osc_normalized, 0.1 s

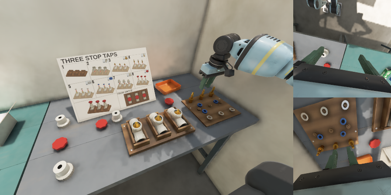R 574 -497 921, 13 0 -99, 1 100 0, 30. L 349 260 995, 0 0 -100, 0 100 0, 110. Base. Camera 217 -32 1247, 73 -29 -62, -37 -93 0

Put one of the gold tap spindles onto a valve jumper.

[0.029, -0.136, -0.012, -0.011, -0.014, 0.005, 0.46, 0.000, 0.000, 0.000, 0.000, 0.000, 0.000, -1.00, 0.000, 0.000, 0.000]
